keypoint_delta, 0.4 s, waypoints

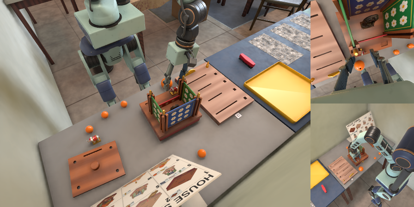R 57 537 484, -16 98 -9, -86 -18 -49, 58. Base. Camera 629, -3 81 58, 100 4 0

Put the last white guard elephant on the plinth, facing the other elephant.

R460470494504501483491501515
